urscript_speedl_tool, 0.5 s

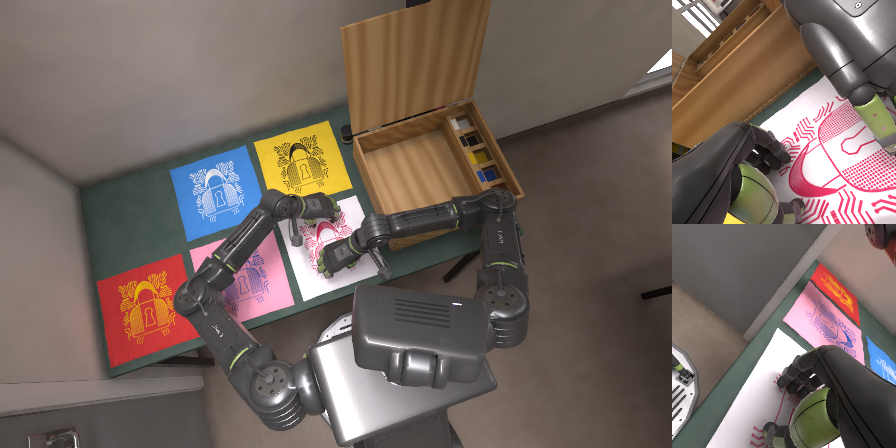R -26 1173 267, -1 100 1, -93 -1 -36, 42, tips 15 18 125, 21 75 126, 4 75 125, -12 76 122, -27 78 109. L -75 1176 410, 0 100 0, -94 0 -33, 42, tips 15 -18 124, 21 -75 125, 4 -75 125, -12 -76 122, -28 -78 109. Base. Camera 1194, -3 95 32, 100 3 0

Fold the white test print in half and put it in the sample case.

speedl(in_tool([-0.001, 0.000, 0.009, 0.00, 0.00, 0.00]), a=5) # right
rq_move(143) # right
set_thumb([0.000, 0.000, 0.000]) # right
set_index([0.000, 0.000, 0.000]) # right
set_middle([0.000, 0.000, 0.000]) # right
set_ring([0.000, 0.000, 0.000]) # right
set_little([0.000, 0.000, 0.000]) # right
speedl(in_tool([0.000, 0.000, 0.009, 0.00, 0.00, 0.00]), a=5) # left
rq_move(143) # left
set_thumb([0.000, 0.000, 0.000]) # left
set_index([0.000, 0.000, 0.000]) # left
set_middle([0.000, 0.000, 0.000]) # left
set_ring([0.000, 0.000, 0.000]) # left
set_little([0.000, 0.000, 0.000]) # left
set_base([0.000, 0.000, 0.000])
